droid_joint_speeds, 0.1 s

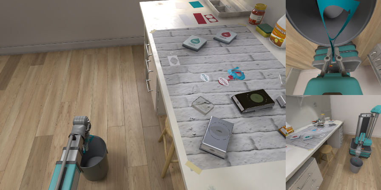R joints 8 56 56 1 -108 3, 576 -71 343, -31 6 -95, -18 -98 0, 2. Torso joints 29. Camera -92 -349 1447, 69 -8 -72, -13 -99 -2

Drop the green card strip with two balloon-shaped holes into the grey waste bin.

[0.00, 0.000, 0.000, 0.00, 0.00, 0.00, 0.40, 0.000]
